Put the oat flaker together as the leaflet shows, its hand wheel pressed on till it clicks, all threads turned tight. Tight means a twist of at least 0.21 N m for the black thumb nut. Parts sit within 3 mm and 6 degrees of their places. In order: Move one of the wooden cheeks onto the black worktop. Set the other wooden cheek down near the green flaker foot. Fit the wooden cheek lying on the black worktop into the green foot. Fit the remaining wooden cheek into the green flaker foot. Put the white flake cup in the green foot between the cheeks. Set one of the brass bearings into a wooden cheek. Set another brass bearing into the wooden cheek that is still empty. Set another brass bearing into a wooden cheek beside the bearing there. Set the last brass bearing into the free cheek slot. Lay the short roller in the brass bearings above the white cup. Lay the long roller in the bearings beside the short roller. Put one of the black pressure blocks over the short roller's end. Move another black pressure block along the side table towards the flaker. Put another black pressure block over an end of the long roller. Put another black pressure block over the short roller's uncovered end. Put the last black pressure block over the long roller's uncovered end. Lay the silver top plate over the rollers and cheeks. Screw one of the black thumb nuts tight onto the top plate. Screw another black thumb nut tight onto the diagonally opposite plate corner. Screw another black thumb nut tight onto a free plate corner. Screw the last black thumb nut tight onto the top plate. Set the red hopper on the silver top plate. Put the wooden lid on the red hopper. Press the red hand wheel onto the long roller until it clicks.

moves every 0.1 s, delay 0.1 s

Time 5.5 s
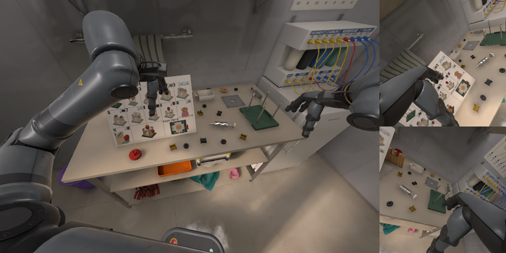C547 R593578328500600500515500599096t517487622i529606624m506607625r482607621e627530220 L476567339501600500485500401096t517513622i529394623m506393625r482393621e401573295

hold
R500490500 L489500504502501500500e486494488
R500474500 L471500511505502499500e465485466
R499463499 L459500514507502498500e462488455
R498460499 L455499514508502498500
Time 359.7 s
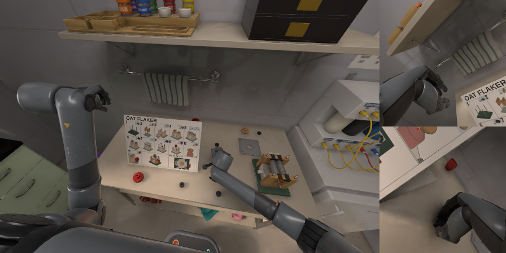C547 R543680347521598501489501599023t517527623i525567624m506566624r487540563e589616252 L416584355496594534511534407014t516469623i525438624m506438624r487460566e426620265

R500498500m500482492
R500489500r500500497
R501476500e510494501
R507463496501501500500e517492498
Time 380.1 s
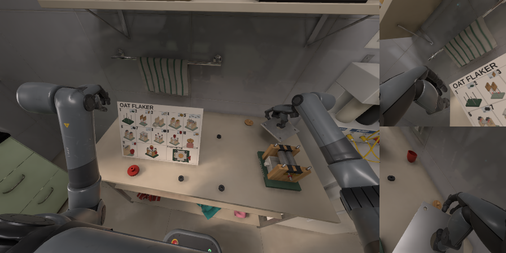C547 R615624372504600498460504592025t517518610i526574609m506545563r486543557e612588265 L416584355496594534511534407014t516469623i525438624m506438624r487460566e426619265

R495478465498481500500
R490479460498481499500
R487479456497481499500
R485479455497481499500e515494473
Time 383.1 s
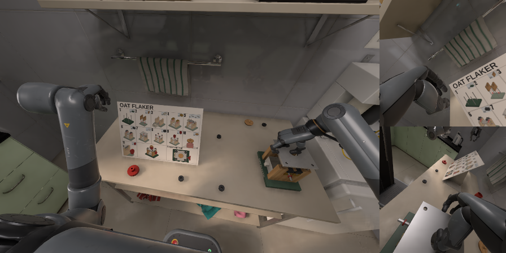C547 R603624326511599491404512524025t517519609i527575610m506545563r486543557e622589241 L416584355496594534511534407014t516469623i525438624m506438624r487460566e426620265

R499505499
R499504500t505525489i498475488
R499503500500499500500
L500500500
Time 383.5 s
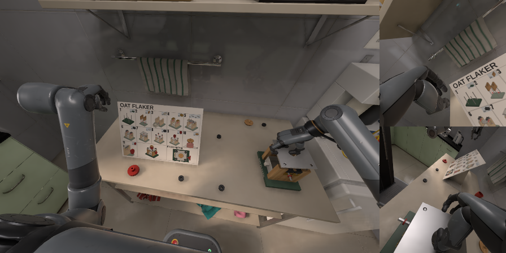C547 R603625326512599492404513523025t517519608i527576610m506545563r486543557e622589241 L416584355496594534511534407014t516469623i525438624m506438624r487460566e426620265

hold
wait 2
R499502501499500501500
R499501501499500502500
hold
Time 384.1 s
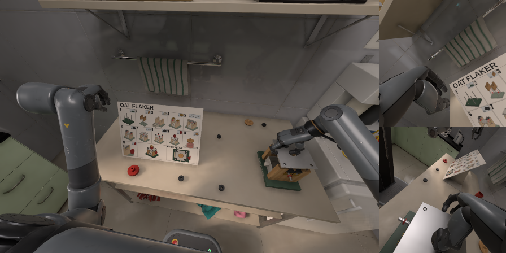C547 R603625326512599492404513523025t517519608i527576610m506545563r486543557e622589242 L416584355496594534511534407014t516469623i525438624m506438624r487460566e426620265

R499502502
R498502502
hold
R498502501
R497502500
R498502499
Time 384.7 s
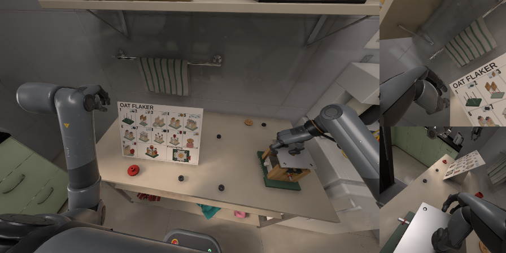C547 R603625326511599492404513523025t517519608i527576610m506545563r486543557e622589242 L416584355496594534511534407014t516469623i525438624m506438624r487460566e426620265

R499502499
R500502500
hold
R500502501 L500500501
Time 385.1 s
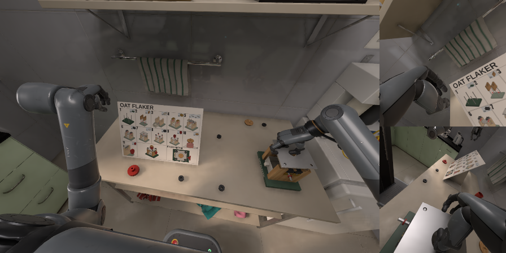C547 R604624326511599492404512523025t517519608i527576610m506545563r486543557e622589241 L416584355496594534511534407014t516469623i525438624m506438624r487460566e426620265

R500502502
R499502502t506524490i498474487
R498502501
R497502500
hold
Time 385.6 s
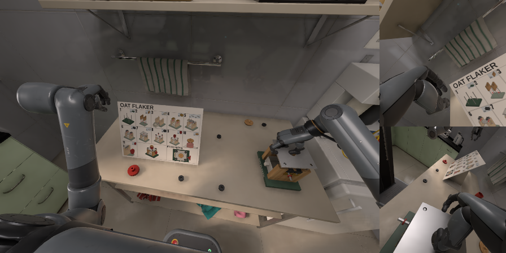C547 R603624326511599492404513523025t517519608i527576610m506545563r486543557e622589242 L416584355496594534511534407014t516469623i525438624m506438624r487460566e426620265

R498503500
R499505500
R499507500
R499508500
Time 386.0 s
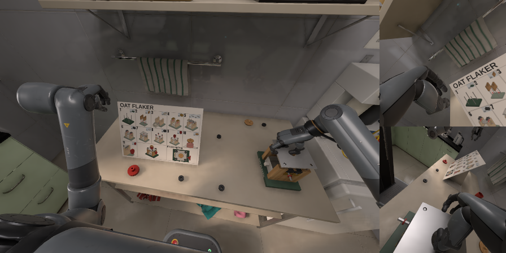C547 R604625327511599492404513523025t517519608i527576610m506545563r486543557e622589242 L416584355496594534511534407014t516469623i525438624m506438624r487460566e426620265

hold
hold
R499506501
hold
hold
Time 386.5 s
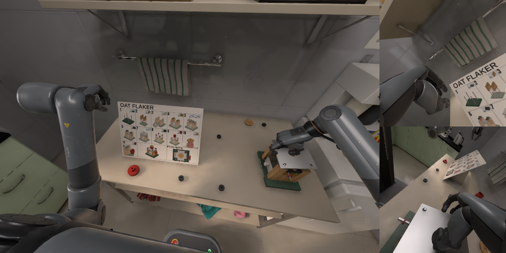C547 R604625327511599492404513523025t518519608i527576611m506545563r486543557e622589242 L416584355496594534511534407014t516469623i525438624m506438624r487460566e426620265

hold
R499504501499501501500
R499503501499502501500
hold
R500503502
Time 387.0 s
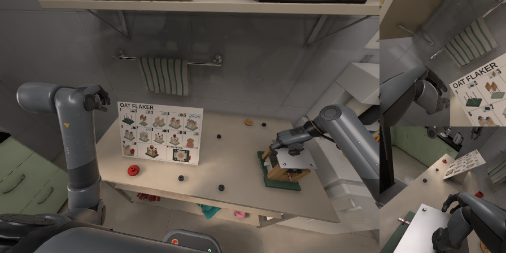C547 R603625326511599491404513524025t518519608i527576611m506545563r486543557e622589242 L416584355496594534511534407014t516469623i525438624m506438624r487460566e426620265

R499503502
R498503502
R497503501
R497503500t505524492i498474486 L500501501
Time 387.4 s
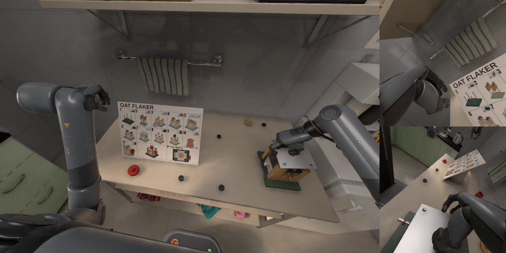C547 R603625326511599491404513524025t518519608i527576611m506545563r486543557e621589242 L416584355496594534511534407014t516469623i525438624m506438624r487460566e426620265

R498503499
R499503498
R501503499
R503503500 L501500500
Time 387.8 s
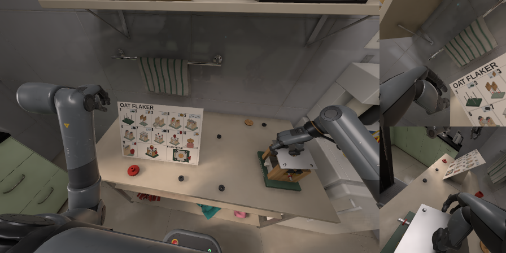C547 R604625326511599491404513524025t518519608i527576611m506545563r486543557e622589241 L416584355496594534511534407014t516469623i525438624m506438624r487460566e426620265

R502503502
R500503504 L501500501
R498503504
R497503503
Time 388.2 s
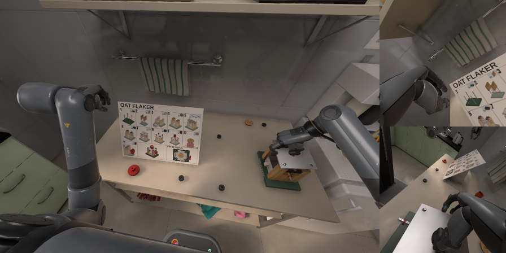C547 R603625327511599491404513524025t518519608i527575611m506545563r486543557e622589242 L416584355496594534511534407014t516469623i525438624m506438624r487460566e426620265

R496503501
R496503499 L499501501
R498504500
R499506500
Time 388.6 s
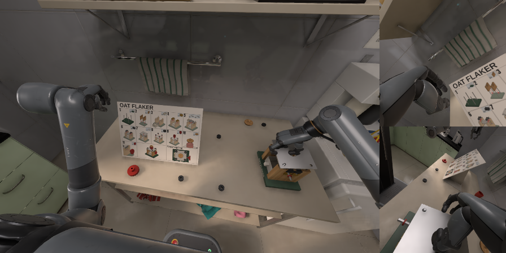C547 R603625326511599491404513524025t518518608i526575611m506545563r486543557e621589241 L416584355496594534511534407014t516469623i525438624m506438624r487460566e426620265

R499508501
R499509501
hold
R499509501
hold
Rt502525492i498476487
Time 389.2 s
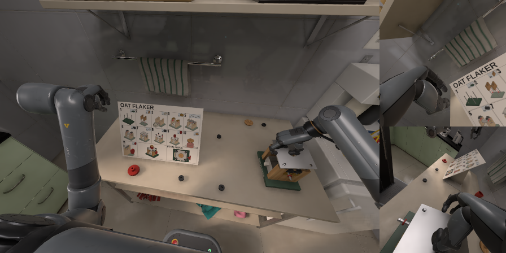C547 R603626327511599492404513524025t518518607i527575610m506545563r486543557e622589242 L416584355496594534511534407014t516469623i525438624m506438624r487460566e426620265

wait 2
R500508501499500503500
R500506501497500505500
R500505501496500505500
R500504501497501505500
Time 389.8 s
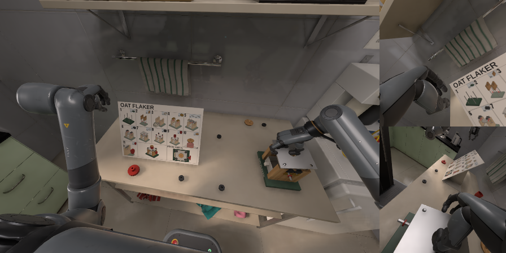C547 R604625326508599489404511525025t518518607i527575610m506545563r486543557e622589243 L416584355496594534511534407014t516469623i525438624m506438624r487460566e426620265

R501503500497501506500 L502500502
R501502501497500506500
R501501501497500506500
R501501501497501505500
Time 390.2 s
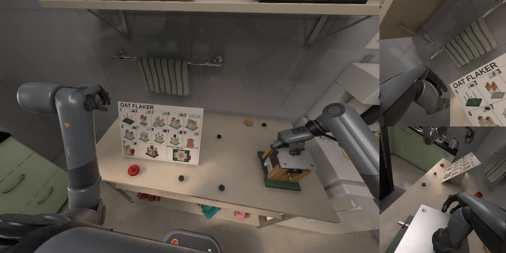C547 R604625326502599485403506525025t517518607i527575610m506545563r486543557e621589244 L416584355496594534511534407014t516469623i525438624m506438624r487460566e426620265

R501501500498501504500
hold
hold
L500500500
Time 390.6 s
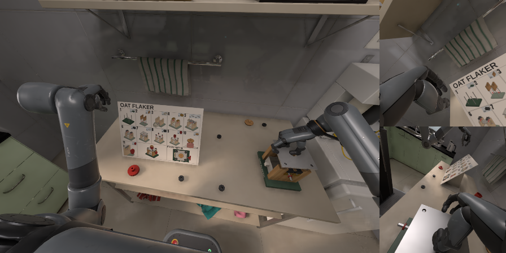C547 R604624326499599483404504526025t517518608i527575610m506545563r486543557e621589245 L416584355496594534511534407014t516469623i525438624m506438624r487460566e426620265

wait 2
R500501500
R500500500
R501500500
R501500500500501500500
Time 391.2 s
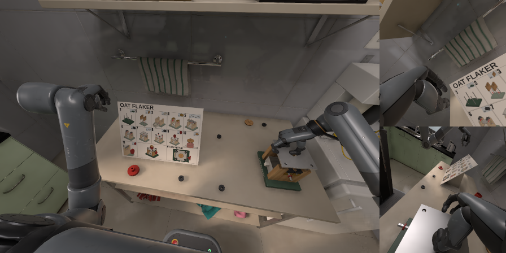C547 R603624326499599483404503526025t517518608i527575610m506545563r486543557e621589245 L416584355496594534511534407014t516469623i525438624m506438624r487460566e426620265

hold
hold
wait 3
R501500499500501501500
hold
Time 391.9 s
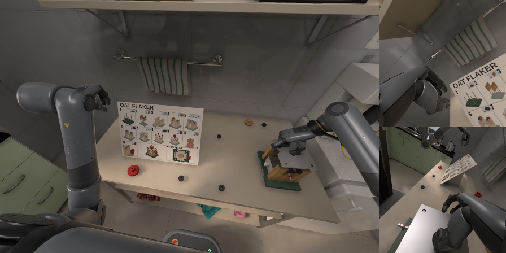C547 R604624326499598483404504527025t516518608i526575610m506545563r486543557e621589244 L416584355496594534511534407014t516469623i525438624m506438624r487460566e426619265

hold
R500499500500501500500t505526490
hold
L499500499
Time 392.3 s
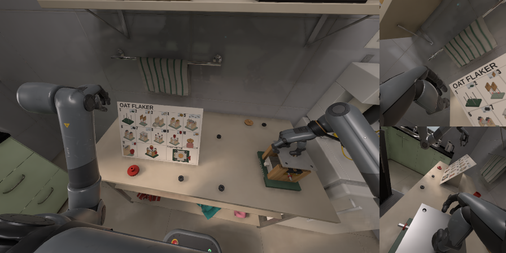C547 R604624326497598483404503529025t516518609i526574610m506545563r486543557e621589244 L416584355496594534511534407014t516469623i525438624m506438624r487460566e426619265

hold
R500499499500501500500
hold
hold
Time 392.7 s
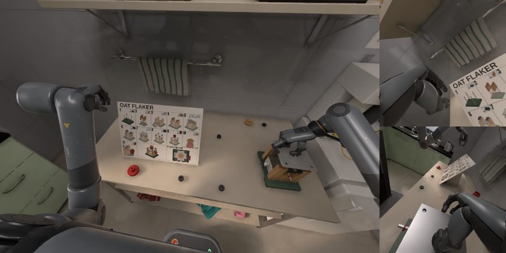C547 R604624325497598483404502529025t515518609i526574610m506545563r486543557e621590243 L416584355496594534511534407014t516469623i525438624m506438624r487460566e426620264

R500499500500500499500
R500499499 L500500500
hold
hold
hold
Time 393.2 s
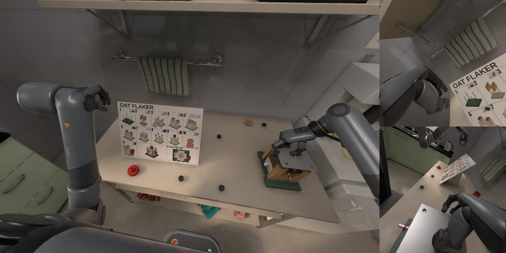C547 R604624325497598483404503529025t515518609i526574610m506545563r486543557e621590243 L416584355496594534511534407014t516469623i525438624m506438624r487460566e426619265

R500501500500501499500
R500503500501500498500
R500505501501500497500
R500505501501500498500t506526489i498477489
R499503501501500499500
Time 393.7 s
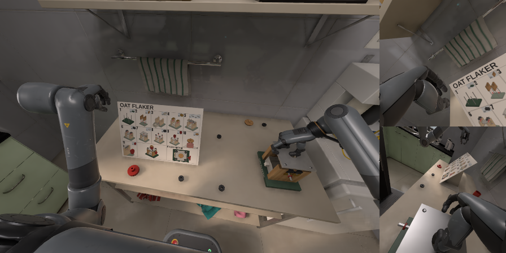C547 R604626326500599484405505529025t516518609i526574610m506545563r486543557e621590243 L416584355496594534511534407014t516469623i525438624m506438624r487460566e426620265

R498501500
R498501499
R498501498
R499500498
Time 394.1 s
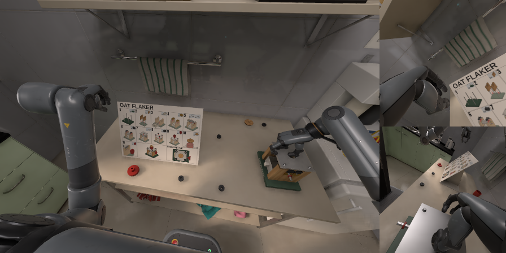C547 R603628326500599485404505529025t516518609i526574610m506545563r486543557e620590242 L416584355496594534511534407014t516469623i525438624m506438624r487460566e426620265

R499501498 L499500499
R500501498
R501502499
R502503499
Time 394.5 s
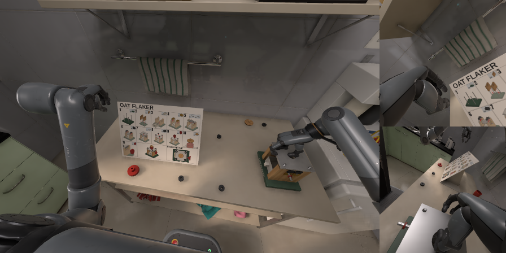C547 R604628325500599485404505529025t516518609i526575610m506545563r486543557e621590242 L416584355496594534511534407014t516469623i525438624m506438624r487460566e426620264

R502503500
R501502501
hold
R499501501 L500500500
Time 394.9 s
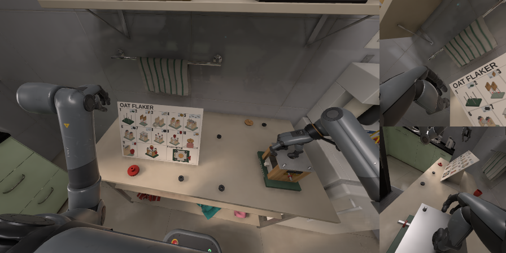C547 R604629326501599484404505529024t516519608i527575611m506545563r486543557e620591243 L416584355496594534511534407014t516469623i525438624m506438624r487460566e426620265

R498501501t506525490i498475487
R498501500500500500500
R499500499
R499499499
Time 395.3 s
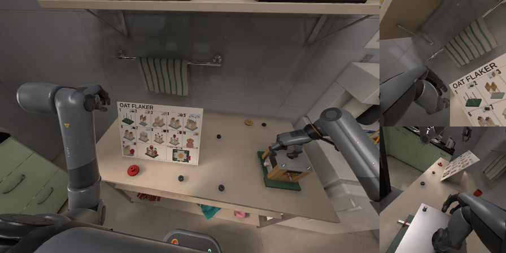C547 R604629326500599484404505529025t516519609i527575611m506545563r486543557e620591242 L416584355496594534511534407014t516469623i525438624m506438624r487460566e426620264

hold
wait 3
R499500499t504514495i499487495
Rt500501500i500499500
Rt500499500i500501500
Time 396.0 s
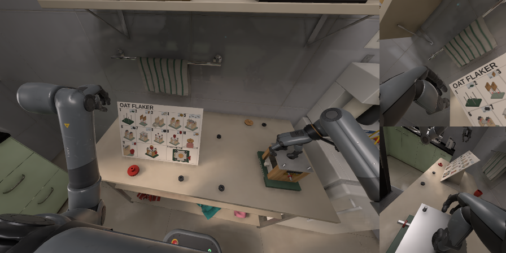C547 R603629326500599484404505529025t516518609i526575610m506545563r486543557e620591242 L416584355496594534511534407014t516469623i525438624m506438624r487460566e426620264

Rt500498500i500502500
Rt500498500i500504500
R501500500500500500500t500497500i500504500
Rt501492504i501507505m500499505r500498504
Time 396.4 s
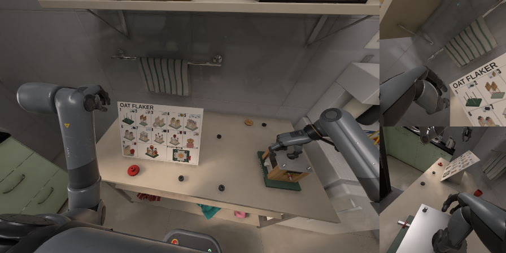C547 R604629326500599484404505529029t516516609i527578610m506545563r486543557e620591242 L416584355496594534511534407014t516469623i525438624m506438624r487460566e426620265

Rt501494505i500505505m500498507r500497506
Rt501496503m500499509r500498507
Rr500499506
R500494500i500499500m500501504
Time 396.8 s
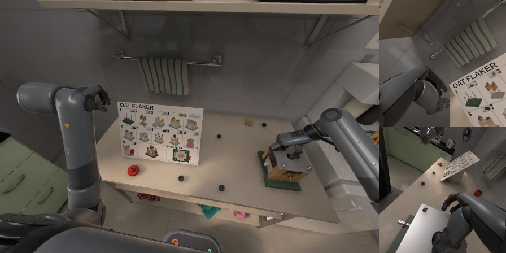C547 R604629326500599484404505529037t517510613i527583615m506543572r487540564e620591242 L416584355496594534511534407014t516469623i525438624m506438624r487460566e426620265

R500483500m500501503
R500470500r500500501
R500459500
R500464500
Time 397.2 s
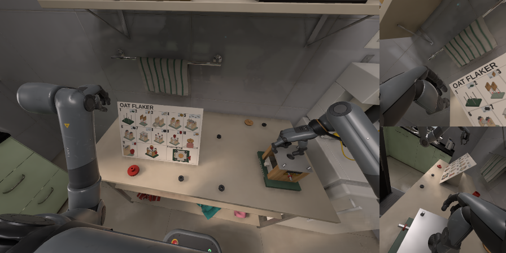C547 R604618326501599485404505529037t517510613i527582615m506544575r487540566e622587243 L416584355496594534511534407014t516469623i525438624m506438624r487460566e426620265

R500482500
hold
hold
hold
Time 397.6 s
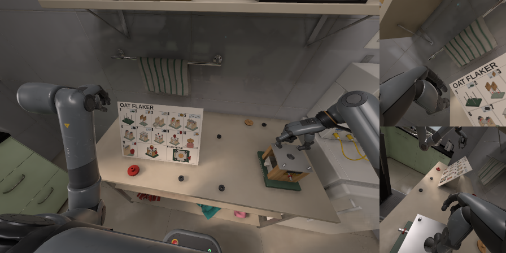C547 R604613326501599484404505529037t517510613i527582615m506544575r487540566e623586244 L416584355496594534511534407014t516469623i525438624m506438624r487460566e426620264

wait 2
Rt500498503i500503503
Rt500492508i501510508
Rt500484509i502518508
Rt500481506i501517505
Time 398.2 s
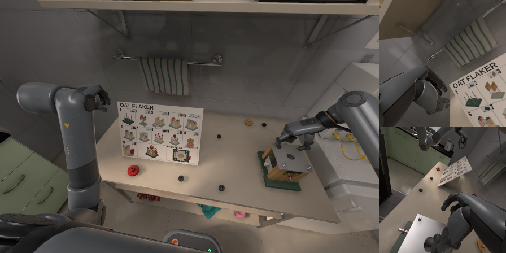C547 R604613326500599484404505529046t517505619i528590621m506544575r487540566e623586244 L416584355496594534511534407014t516469623i525438624m506438624r487460566e426620265

Ri501509502
Ri500504500
Rt500497499
hold
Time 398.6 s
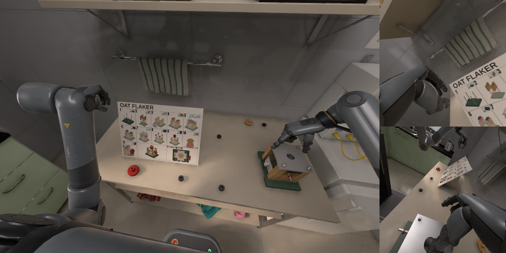C547 R604613326500599484404505529069t517489622i529605624m506544575r487540566e623586244 L416584355496594534511534407014t516469623i525438624m506438624r487460566e426620265

hold
hold
R490503497501501500500t500510502i499496501
R479507494502502500500t500516502i499491501
R468511490502503500500t500517501i499490500
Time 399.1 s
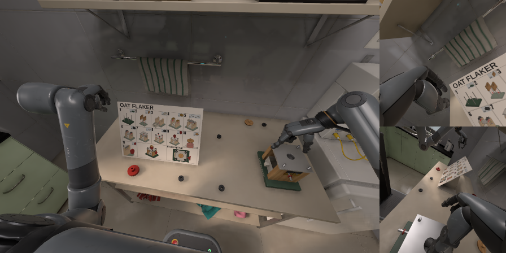C547 R601614325500599485405505530063t517492623i528600626m506544575r487540566e622588242 L416584355496594534511534407014t516469623i525438624m506438624r487460566e426620264

R460514488503503500500t500512500i499493499
R455516487503503500500t500511500
R455516486503503500500t500508500i499494499
R455516486504504500500t500507500i499490500
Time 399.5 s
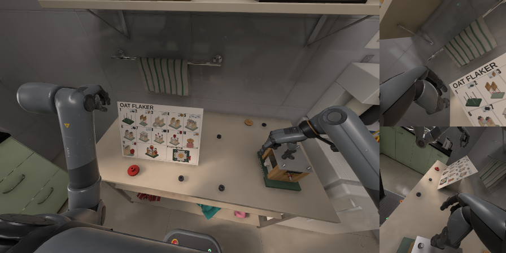C547 R584620320500599489406504534041t517509624i527590625m506544575r487540566e620594234 L416584355496594534511534407014t516469623i525438624m506438624r487460566e426620265

R454516486504504500500i499490500
R455516487504504500500i500496500
R455516487503503500500i500496500
R455516487503503500500t500501500
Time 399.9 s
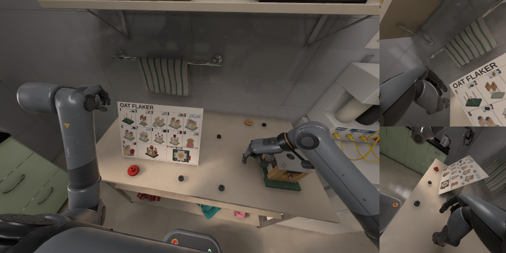C547 R564627314500600495408502540031t517514624i527580625m506544575r487540566e617599228 L416584355496594534511534407014t516469623i525438624m506438624r487460566e426620265

R456517487504504500500t500506499i499490498m500500499r500500499
R461523488503503501500t500501500i500499500m500499500r500500501
R469528490503502501500m500499500
R483529495m500500501r500500501
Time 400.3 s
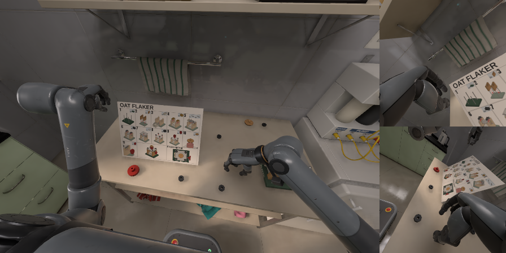C547 R547636309500600499410500544025t517517623i526575625m506544575r487540567e612605225 L416584355496594534511534407014t516469623i525438624m506438624r487460566e426620265

R494525498i500501500
R500515500t500499500
hold
hold
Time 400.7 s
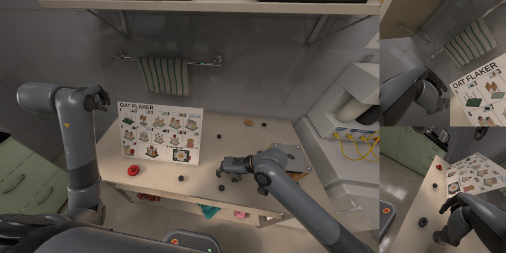C547 R544645308500600500411500545028t517516624i526577625m506544575r487540567e610607223 L416584355496594534511534407014t516469623i525438624m506438624r487460566e426620264

hold
hold
R495508491500501499500t500505500i499495500
R490517483
R490521484t500505500i499494500
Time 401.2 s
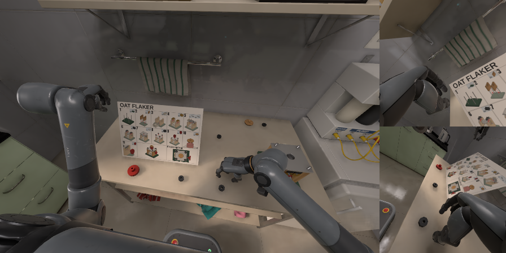C547 R542647305500600500411500546025t517518624i526574625m506544575r487540567e609607220 L416584355496594534511534407014t516469623i525438624m506438624r487460566e426620264

R493521490t500504500i499494500
R497522495t500504500i499494500
R500521499t500504500i499494500
R500513500t500504500i499494500
